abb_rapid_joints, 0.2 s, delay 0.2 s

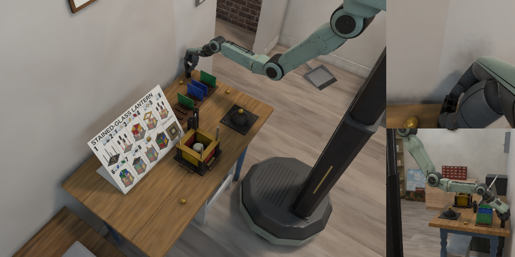R joints 6 26 63 7 -48 24, 788 -13 69, 17 35 -92, 90 -43 0, 8, tips 19 37 148, 21 74 150, 8 53 80, -14 49 71. Torso joints 747. Base. Camera -16 1113 1285, 34 -51 -79, -82 -57 1
MoveAbsJ [6.0,26.1,63.5,7.5,-47.5,24.3], vmax, fine, tool0;
g_MoveTo 7.7;
Set_thumb [19.2,37.0,148.4];
Set_index [20.9,74.4,150.1];
Set_middle [7.9,53.2,80.1];
Set_ring [-13.8,49.4,71.4];
Set_torso [747.0];
Set_base [0.0,0.0,0.0];

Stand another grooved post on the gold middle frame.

MoveAbsJ [5.1,24.5,70.3,7.0,-52.6,25.0], vmax, fine, tool0;
g_MoveTo 0.0;
Set_thumb [20.9,51.9,144.4];
Set_index [23.1,60.2,145.9];
Set_middle [8.0,53.2,76.4];
Set_ring [-13.8,50.5,67.9];
